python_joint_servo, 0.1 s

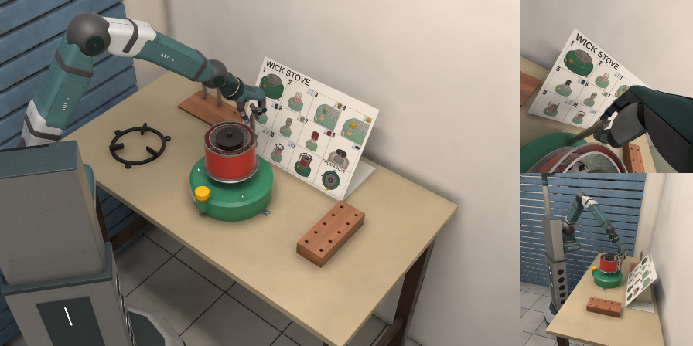R joints 73 26 105 10 0, 251 -562 232, 1 -3 -100, 30 -95 4, 9, tips 14 29 124, 17 63 126, 7 45 70. Torso joints 667. Base. Camera -1178 -327 1427, 70 -13 -70, -18 -98 0
arm.servo_j([1.268, 0.447, 1.840, 0.173, -0.006])
arm.gripper.move(0.009)
arm.move_thumb(0.014, 0.029, 0.124)
arm.move_index(0.017, 0.063, 0.126)
arm.move_middle(0.007, 0.045, 0.070)
torso.move(0.667)
base.move(0.000, 0.000, 0.000)

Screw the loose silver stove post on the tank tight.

arm.gripper.move(0.003)
arm.move_thumb(0.003, 0.034, 0.124)
arm.move_index(0.028, 0.058, 0.126)
arm.move_middle(0.007, 0.045, 0.069)
